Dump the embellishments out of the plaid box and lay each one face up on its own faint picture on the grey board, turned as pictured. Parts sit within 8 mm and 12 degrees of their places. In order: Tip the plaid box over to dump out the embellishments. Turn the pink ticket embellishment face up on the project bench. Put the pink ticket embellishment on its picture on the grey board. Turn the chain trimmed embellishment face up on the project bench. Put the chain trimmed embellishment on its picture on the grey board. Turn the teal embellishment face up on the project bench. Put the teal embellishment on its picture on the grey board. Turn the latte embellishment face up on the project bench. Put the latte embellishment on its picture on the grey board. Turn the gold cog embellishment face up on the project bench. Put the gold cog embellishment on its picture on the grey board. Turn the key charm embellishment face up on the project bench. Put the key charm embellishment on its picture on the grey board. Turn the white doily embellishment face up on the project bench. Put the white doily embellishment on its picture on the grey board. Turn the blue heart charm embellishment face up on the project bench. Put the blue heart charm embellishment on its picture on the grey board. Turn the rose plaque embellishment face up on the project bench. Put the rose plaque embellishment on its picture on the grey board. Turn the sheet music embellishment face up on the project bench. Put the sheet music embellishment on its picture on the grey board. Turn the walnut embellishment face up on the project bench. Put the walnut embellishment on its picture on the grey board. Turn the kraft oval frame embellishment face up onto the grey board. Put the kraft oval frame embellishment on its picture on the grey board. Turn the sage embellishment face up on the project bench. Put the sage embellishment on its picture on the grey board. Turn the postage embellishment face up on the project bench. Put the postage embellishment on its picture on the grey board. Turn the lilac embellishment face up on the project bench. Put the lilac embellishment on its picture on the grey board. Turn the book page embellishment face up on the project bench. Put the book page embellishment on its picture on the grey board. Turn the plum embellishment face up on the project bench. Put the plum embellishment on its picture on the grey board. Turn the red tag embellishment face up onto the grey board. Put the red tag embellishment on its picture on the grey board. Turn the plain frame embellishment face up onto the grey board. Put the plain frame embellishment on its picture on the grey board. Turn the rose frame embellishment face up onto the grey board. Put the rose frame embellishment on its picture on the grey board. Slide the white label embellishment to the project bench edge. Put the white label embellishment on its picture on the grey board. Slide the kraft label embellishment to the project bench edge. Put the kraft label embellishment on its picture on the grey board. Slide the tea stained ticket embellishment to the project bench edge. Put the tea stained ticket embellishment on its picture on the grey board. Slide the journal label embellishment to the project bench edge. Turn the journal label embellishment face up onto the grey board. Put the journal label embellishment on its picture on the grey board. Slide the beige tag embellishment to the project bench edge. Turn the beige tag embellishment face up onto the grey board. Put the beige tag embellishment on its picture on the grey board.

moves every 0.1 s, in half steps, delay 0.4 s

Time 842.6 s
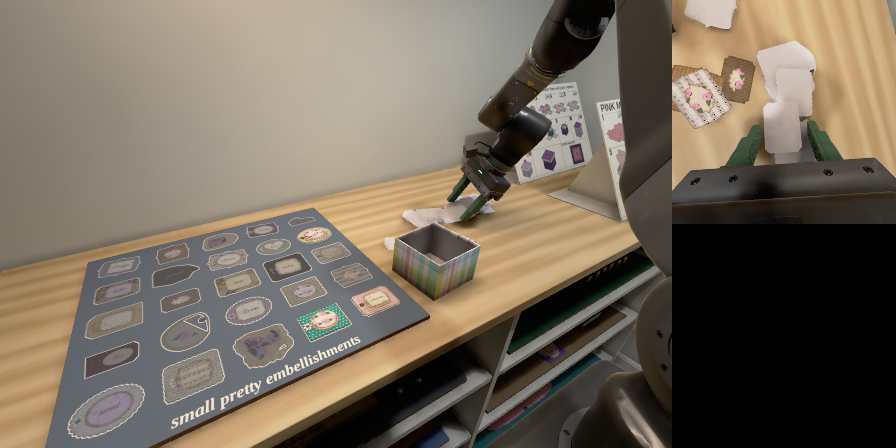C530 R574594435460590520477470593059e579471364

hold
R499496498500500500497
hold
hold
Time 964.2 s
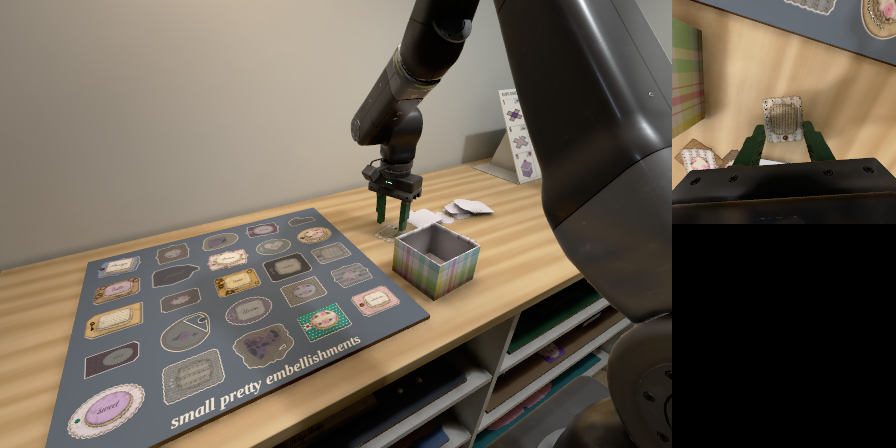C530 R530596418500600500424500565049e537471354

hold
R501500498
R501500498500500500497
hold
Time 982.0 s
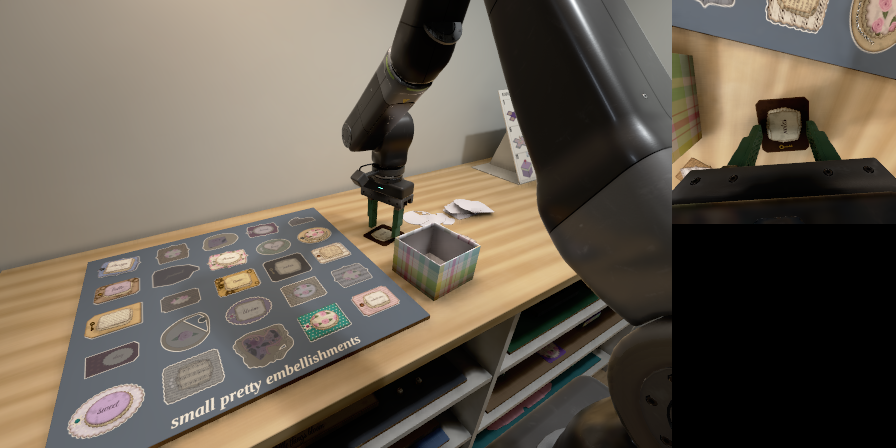C530 R525598416500600500428500570056e533472354

R502500499500500500497
hold
hold
R499500498500500500497
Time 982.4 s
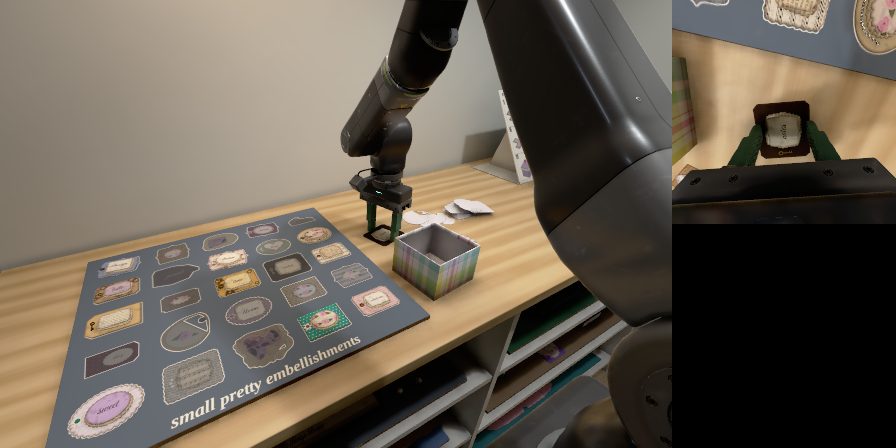C530 R525600416500600500429500570056e533472354

hold
R499500498500500500497
hold
R499500498500500500497
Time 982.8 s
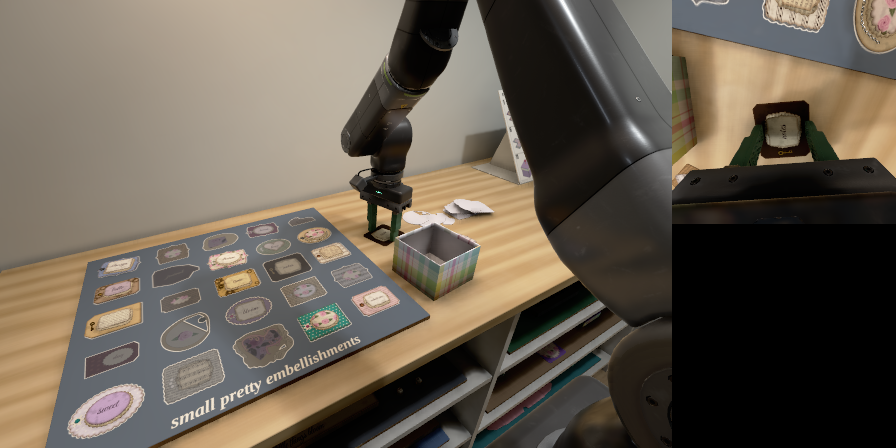C530 R525600416500600500429500570050e533473354

hold
R499500498500500500497
hold
hold
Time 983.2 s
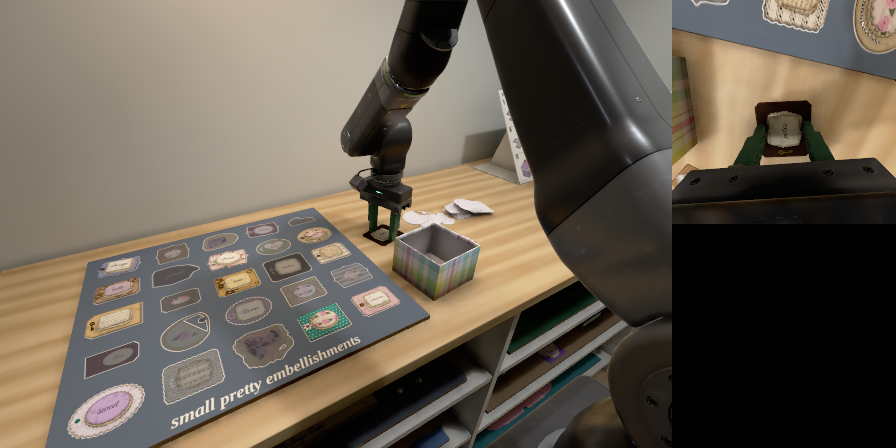C530 R525600416500600500429500570045e533473354

R501496498
R501486498
R499478498
R499474498
R499476498
R502486499
hold
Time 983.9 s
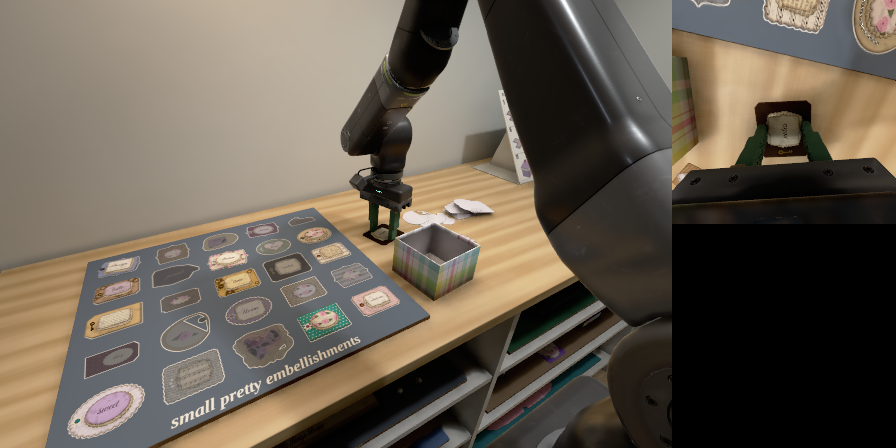C530 R525599416500600500429500570044e533472354

hold
R499498498
R497494497500504500500
R492486494502512499500
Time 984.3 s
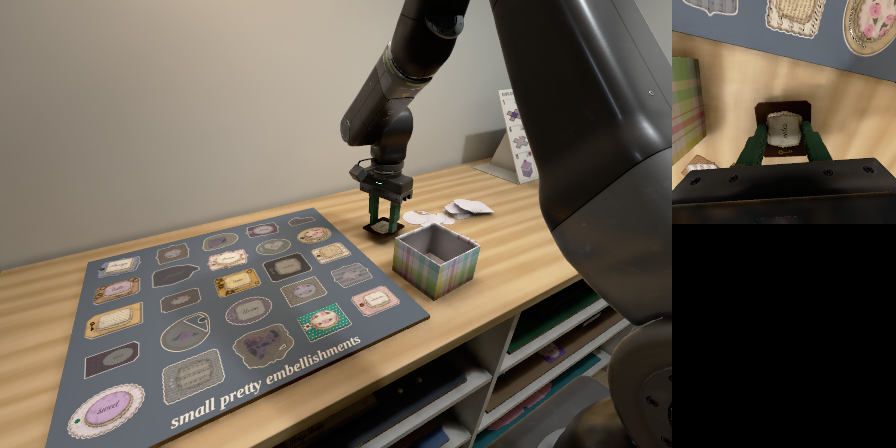C530 R525594416500600500429500570044e534470352

R484480488502528499500
R472480479500558500500
R457482472500580500500
R450486468500590500500
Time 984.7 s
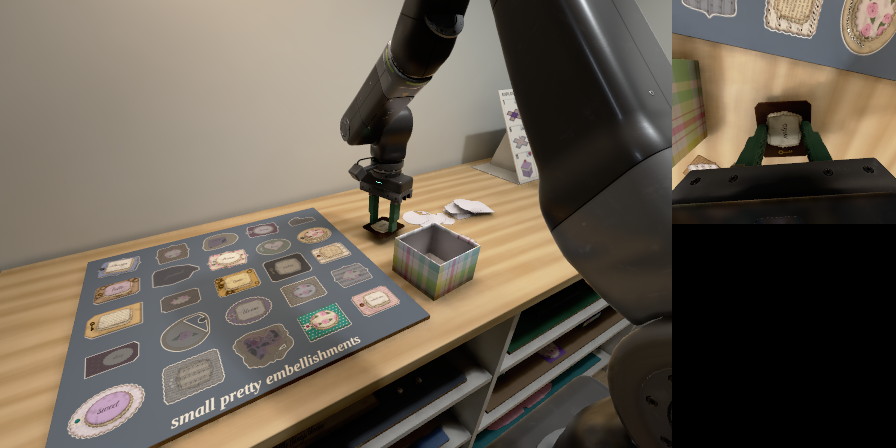C530 R525594416500600500430500572044e534470351

R450490468500594500500
R452494467500594500500
R452496467500594500500
R452496467501594502500
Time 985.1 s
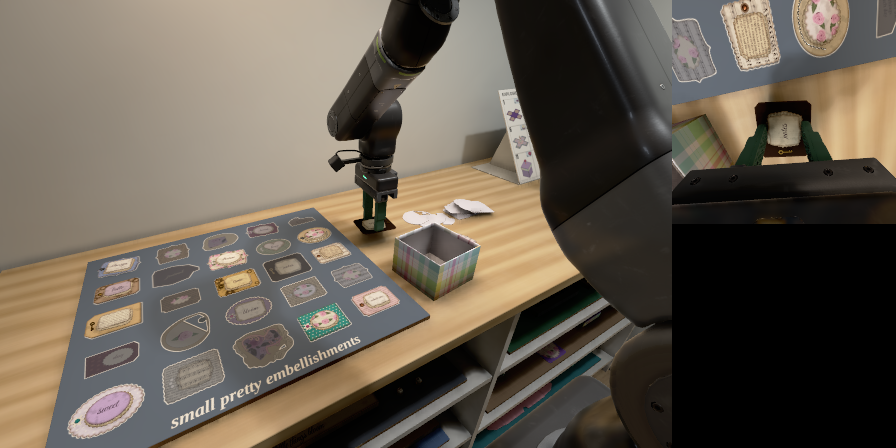C530 R517590411500600500471500596044e531467347

R450496468501596502500
R452496467498596501500
R452496467498594501500
R450496468500594500500
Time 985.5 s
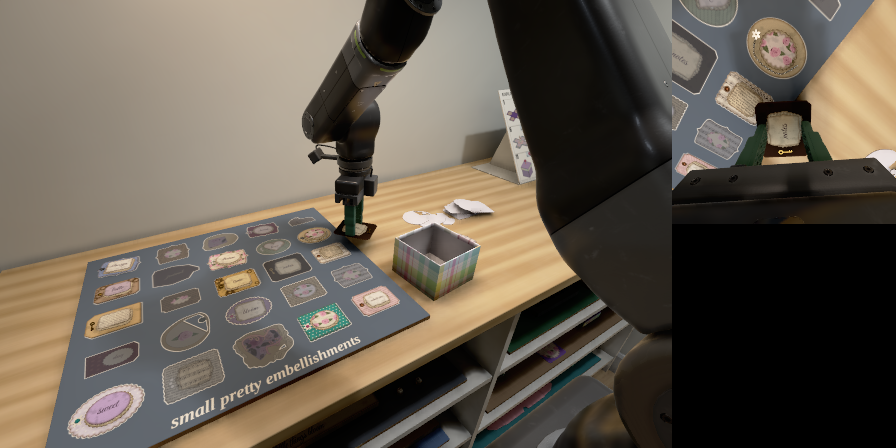C530 R506589404501600500542499591044e526465342

R449498466500596500500
R452498467501596502500
R452498467501594502500
R452500467500594500500
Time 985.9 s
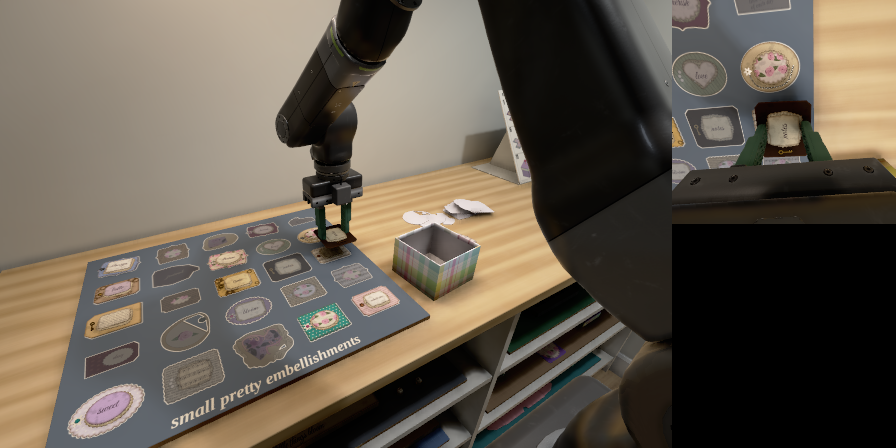C530 R494588396501600500595500531044e519464336

R452506467500594500500
R452512469500594500500
R459520472500582500500
R474534482501552502500
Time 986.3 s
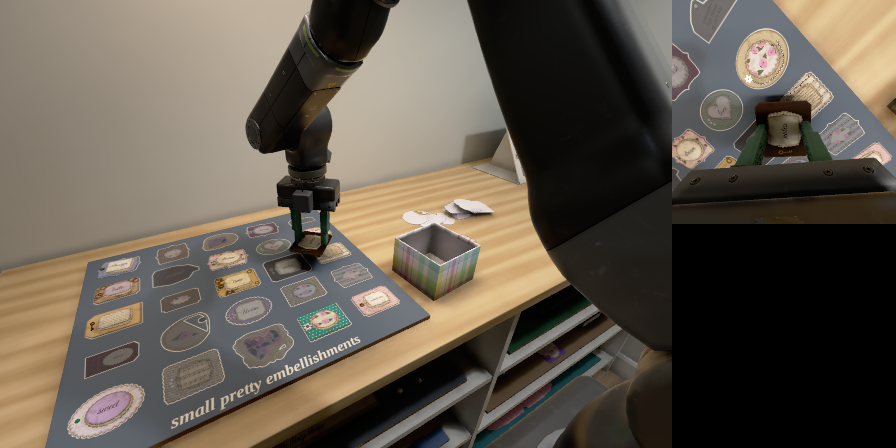C530 R483588389500600500592500460044e514464332

R490538492501524502500
R499526498500510500500
R501512498500502500508
hold
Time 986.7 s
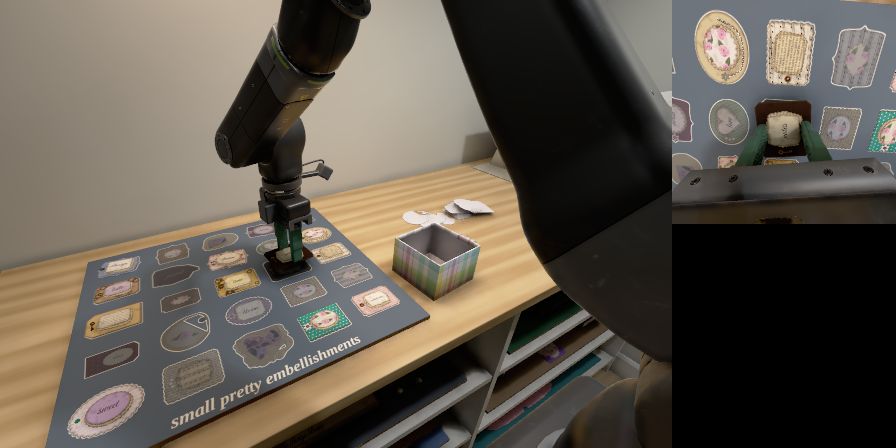C530 R474594384500600500555500416044e508467330

hold
hold
hold
hold
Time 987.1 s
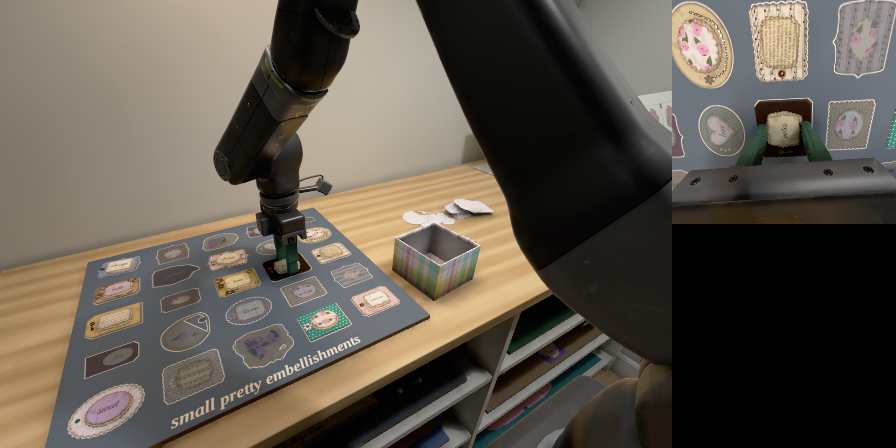C530 R473597383501600500551500414044e506469331

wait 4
R504498501
hold
hold
hold
R507486502500496500500
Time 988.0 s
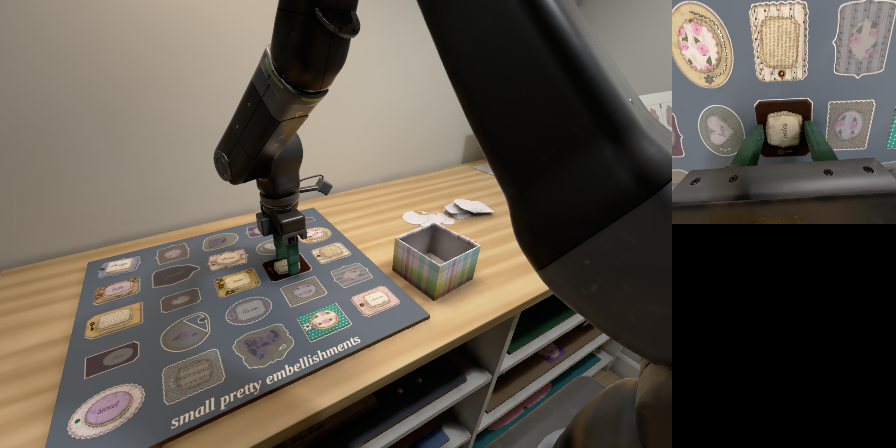C530 R473597383500600500552500414052e506469331

R517470510502486499527
R540462527505466495500
R566462545508444492500
R584468558510424491500
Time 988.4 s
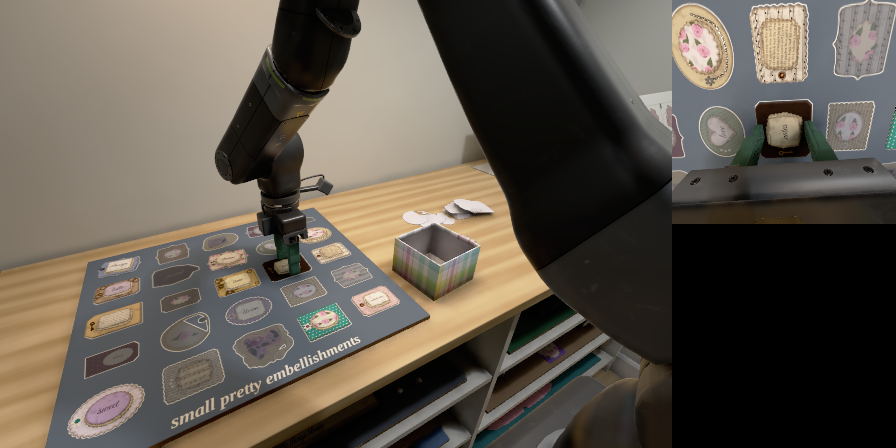C530 R474597384500600500551500414052e506469332

R596478565514414490500
R600486571516410491500
R599490569517410493500
R594490564518416497500
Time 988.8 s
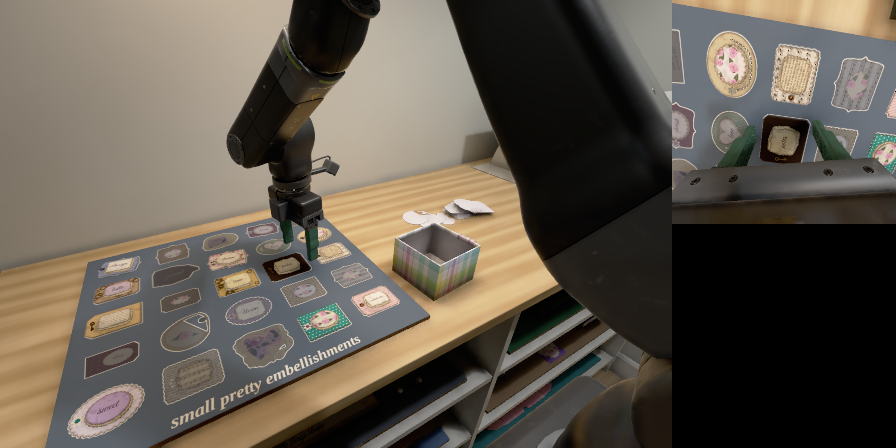C530 R482590390503600504572500430079e512465332

R586490560518422499500
R579492556515426500500
R572494551513432503500
R569494550514436505500
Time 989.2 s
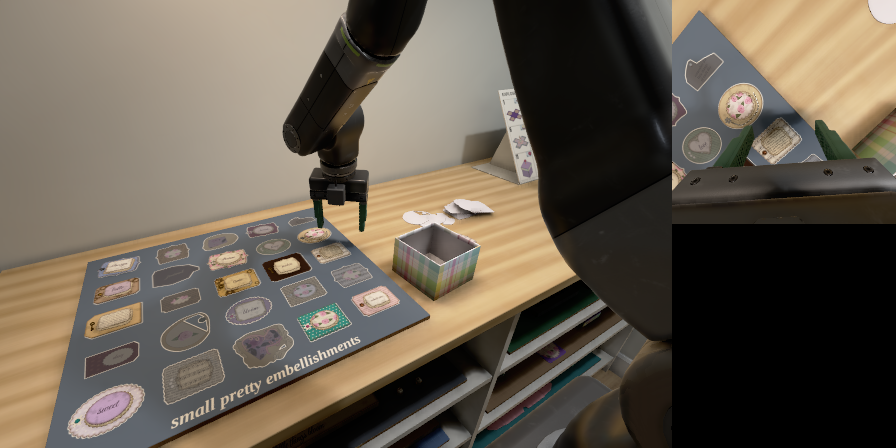C530 R503587405502598517600500491079e524461336

R568494546512438505500
R566498545510438508500
R566500545508438508500
R569508548508436508500
